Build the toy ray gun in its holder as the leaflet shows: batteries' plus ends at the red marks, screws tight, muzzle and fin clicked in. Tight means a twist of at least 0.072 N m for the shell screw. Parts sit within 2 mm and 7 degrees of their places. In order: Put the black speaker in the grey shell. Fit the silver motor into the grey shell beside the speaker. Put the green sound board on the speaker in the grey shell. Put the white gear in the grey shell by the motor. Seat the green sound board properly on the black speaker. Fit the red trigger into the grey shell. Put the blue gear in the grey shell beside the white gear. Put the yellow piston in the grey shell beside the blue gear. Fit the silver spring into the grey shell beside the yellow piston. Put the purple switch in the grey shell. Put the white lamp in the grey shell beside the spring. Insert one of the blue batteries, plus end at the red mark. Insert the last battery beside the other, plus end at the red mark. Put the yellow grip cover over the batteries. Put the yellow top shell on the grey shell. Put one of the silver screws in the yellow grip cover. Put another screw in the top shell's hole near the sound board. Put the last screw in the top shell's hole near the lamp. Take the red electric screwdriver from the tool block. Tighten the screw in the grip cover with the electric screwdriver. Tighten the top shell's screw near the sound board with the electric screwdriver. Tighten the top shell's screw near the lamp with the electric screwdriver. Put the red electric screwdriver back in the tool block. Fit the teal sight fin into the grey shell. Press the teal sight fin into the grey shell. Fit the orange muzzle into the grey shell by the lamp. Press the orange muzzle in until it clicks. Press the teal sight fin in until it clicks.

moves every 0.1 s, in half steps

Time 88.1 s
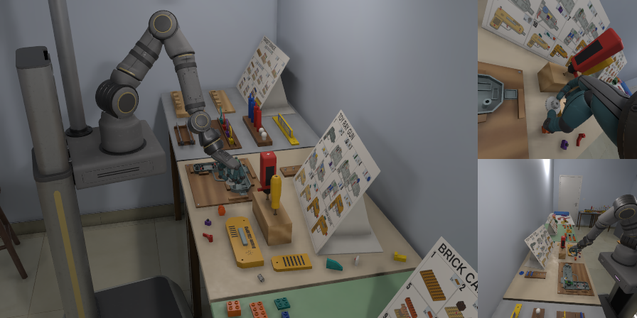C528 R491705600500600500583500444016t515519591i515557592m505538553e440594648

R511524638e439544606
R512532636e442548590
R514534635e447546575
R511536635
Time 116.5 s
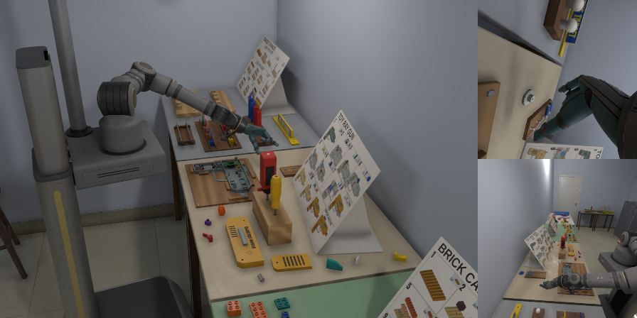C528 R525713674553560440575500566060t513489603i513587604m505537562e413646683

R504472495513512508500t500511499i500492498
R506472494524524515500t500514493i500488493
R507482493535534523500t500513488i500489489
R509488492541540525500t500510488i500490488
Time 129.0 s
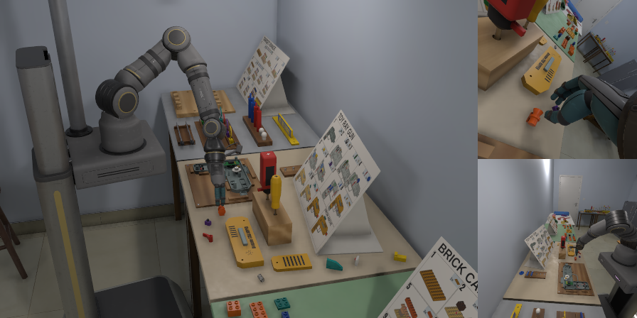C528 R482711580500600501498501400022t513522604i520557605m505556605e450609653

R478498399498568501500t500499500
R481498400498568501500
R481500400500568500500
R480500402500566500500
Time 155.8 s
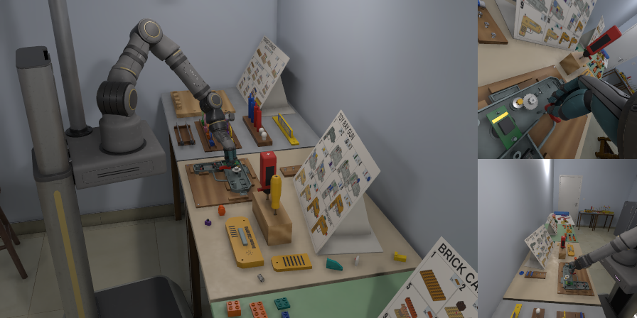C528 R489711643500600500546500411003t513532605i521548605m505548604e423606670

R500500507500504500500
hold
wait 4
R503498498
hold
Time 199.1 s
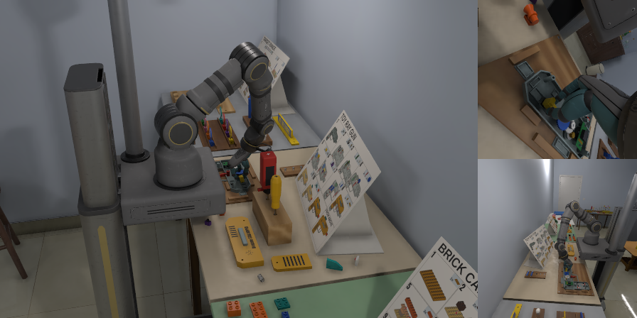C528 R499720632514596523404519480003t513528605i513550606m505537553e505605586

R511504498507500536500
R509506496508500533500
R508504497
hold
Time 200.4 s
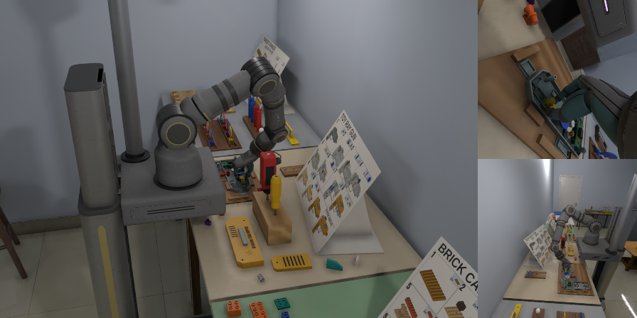C528 R500721632495596527402500480005t513526605i513551606m505537553e512613582

Rt500498500i500502500
Rt500498500i500502500
Rt500498500
Rt500498500
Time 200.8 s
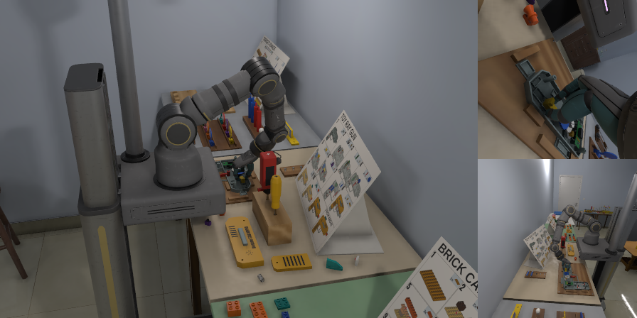C528 R500721632495596527402500480007t513525605i513553606m505537553e512613582

Rt500498500
R503500498
R503490498
R505470497t500498500
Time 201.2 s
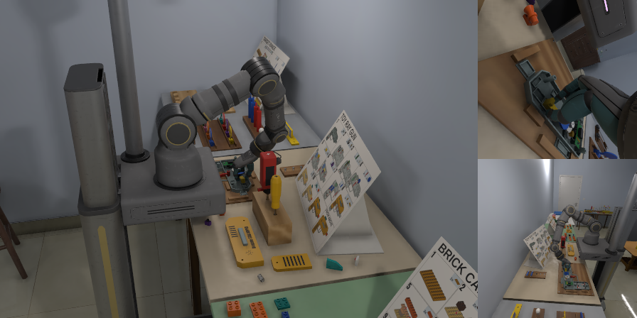C528 R500720632495596527402500480007t513525604i513553606m505537553e512613581

R504454495
R502446492t500501500m500499502
R500454493m500499506
R501472494
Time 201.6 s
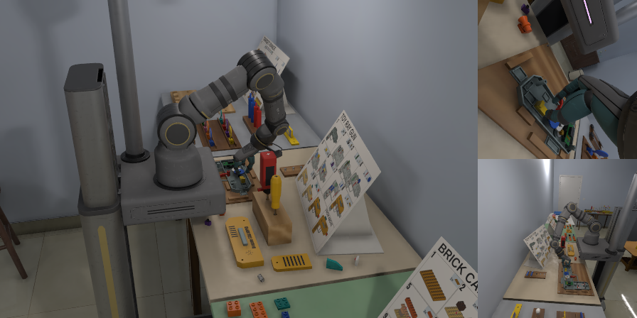C528 R501713631495596527402501480008t513524604i513554606m505536555e509607579

hold
R502496499m500500502
Rm500500502
hold
Rm500500502
Rt499496501i499505501
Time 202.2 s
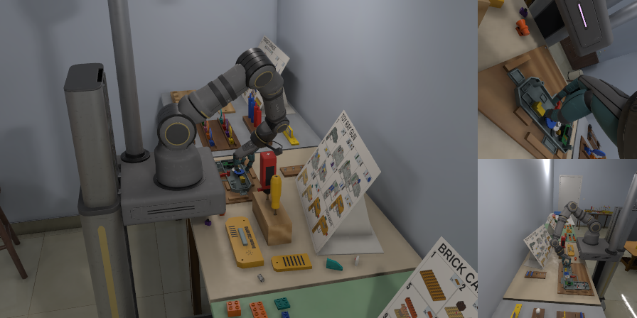C528 R501711631495596527402500480007t513525604i513554606m505536561e509606578

Rt500486502i499517501
Rt499474501i499528500m500501501
Rt500470498i500529497
Rt500476497i501520497
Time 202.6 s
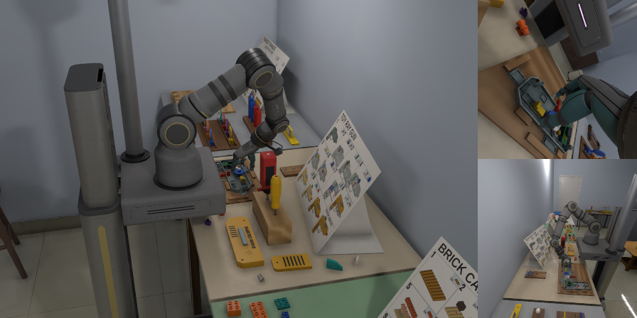C528 R501711631495596527402500480035t512508607i512575607m505536562e509606578

hold
hold
hold
hold
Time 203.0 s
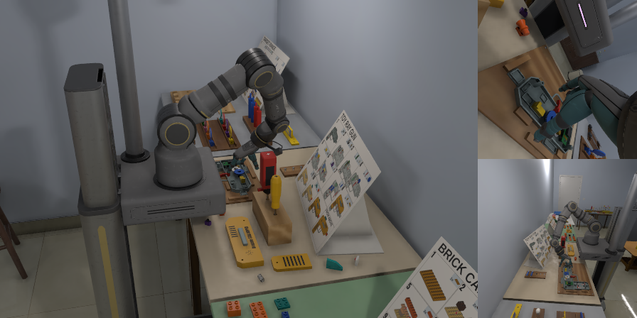C528 R501711631495596527402500480061t512489603i513589604m505537562e509606578

hold
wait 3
B497500500
B489500500
B477501501
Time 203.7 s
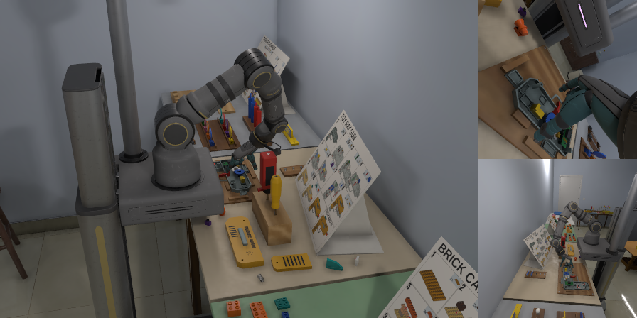C528 R498711630494596527402500480061t512489603i513589604m505537562e507606578

B465502501
B455502501
B447502501
B440502502
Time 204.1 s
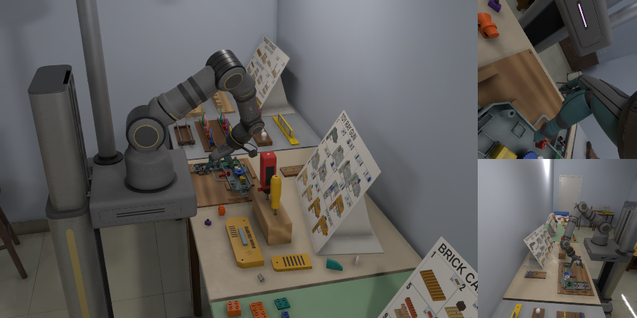C528 R481711628495596527402500480061t512489603i513589604m505537562e489606576

B436502502
B435503501
B437503501
B441502502
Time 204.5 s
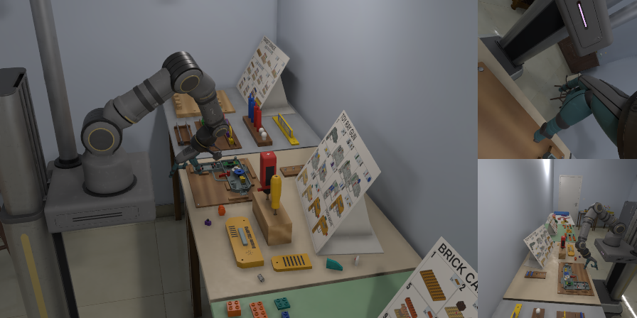C528 R449711623495596527402500479061t512489603i513589604m505537562e461606572

B446502502
B454502501
B465502501
B476501501
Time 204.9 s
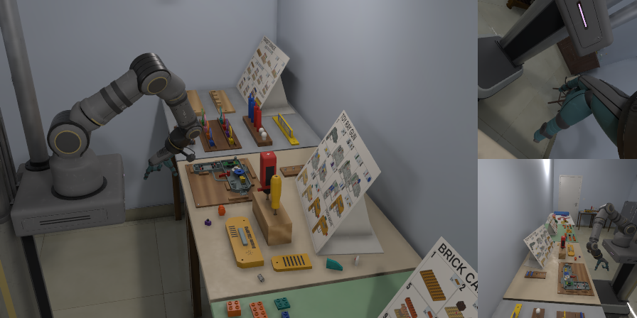C528 R432711621495596527402501479061t512489603i513589604m505537562e441606569

B488500500
hold
hold
hold
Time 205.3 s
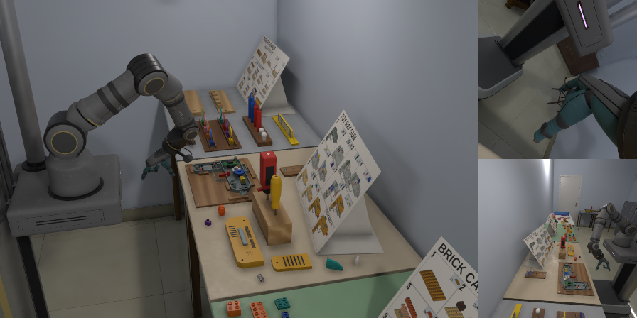C528 R430711620494596527402500479061t512489603i513589604m505537562e438606568

hold
hold
hold
hold
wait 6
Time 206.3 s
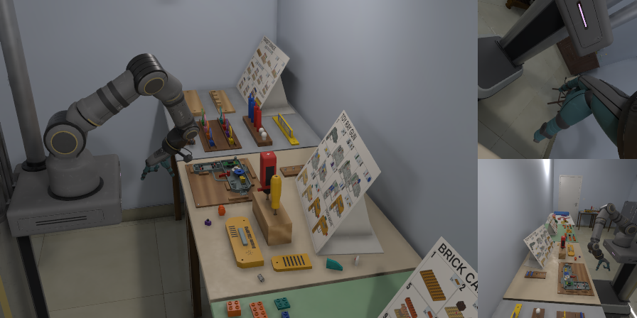C528 R430711620494596527402500479061t512489603i513589604m505537562e438606568

R516496477498514501500t500509501i499491500
R534492453497532502500t501512497i500485492
R553490425495550503500t500515491i500485489
R565486410495560503500t500512487i500489487
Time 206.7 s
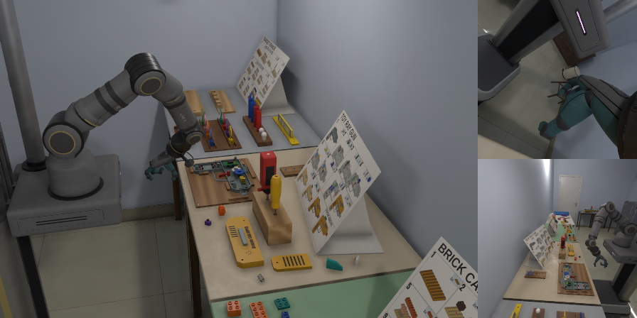C528 R435710612498597526400499498038t513504599i513572596m505537562e438604562

R571486401493566504500t500510489i501490493
R573486398492568503500t501511494i501489497
R575486396492568503500t501511498i501489500
R575486396492568503500t501511499i501495500
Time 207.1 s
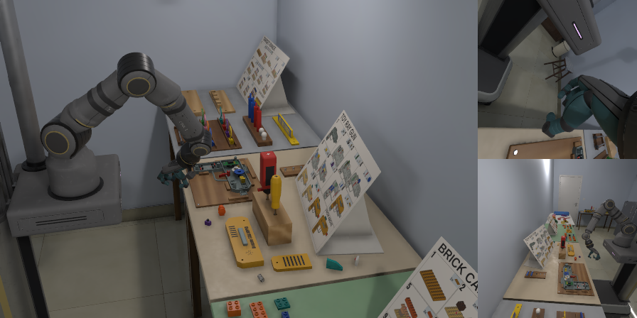C528 R448708595506598521407498536019t514516591i514559592m505537562e435600549

R576486398493568504500i501495500
R576486398493570504500t499498499i500499499e476486451
R576486398493570504500t499495500i500498500
R576486398492570503500t500499500
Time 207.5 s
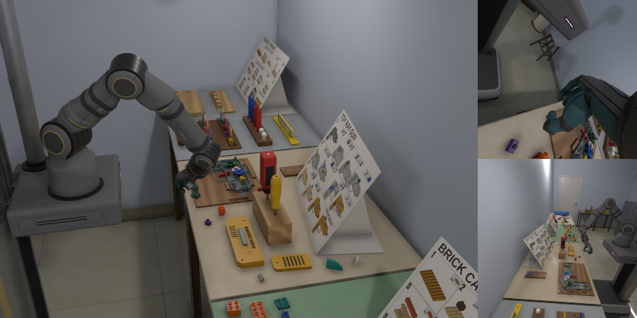C528 R460706578510598514429498570017t513517590i514557591m505537562e432598540

R576490398492568503500t501503500
R576494398494568502500
R574502399496568505500t500501500i500499500
R575510401499570506500t500502499i501496499m500500499
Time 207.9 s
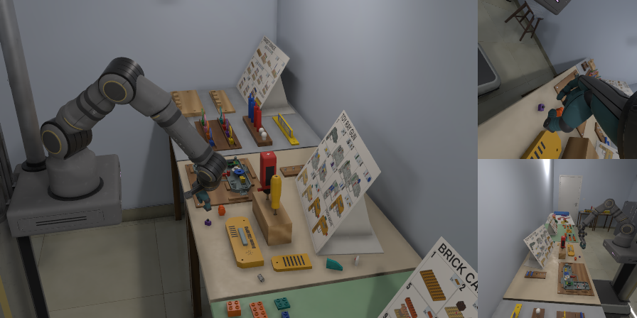C528 R473705561512599506462499592013t514520590i514556592m505537562e430598533

R577516400500570507500t500501500i500499500m499500500
R577522400500570507500t500503499i500498499m500500499
R577524400503568508500t500501500i499502500m500500501
R575526401503568508500
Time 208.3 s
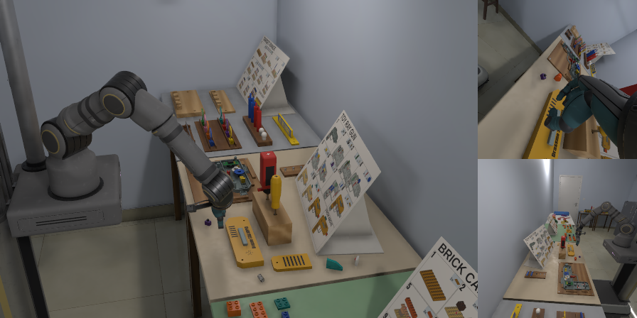C528 R486708544509600503501497600011t514522590i515555591m505536562e431604526

R575526401502568506500t500500501i500502501
R575526401500570507500
R578526401500570507500
R578526401500570507500
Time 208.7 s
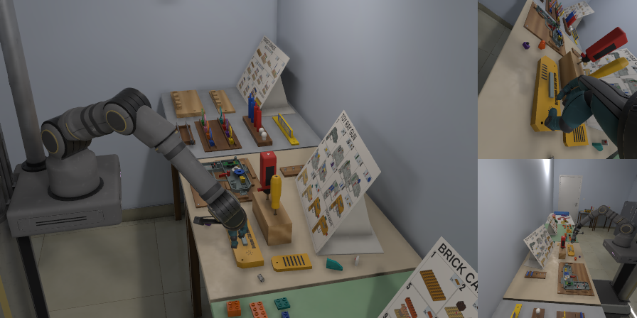C528 R498713527504600501540498592011t514523591i515556592m505537563e434613521

R578526401502570506500
R575526404501568504500
R567522416501560504500
R556518433499548503500
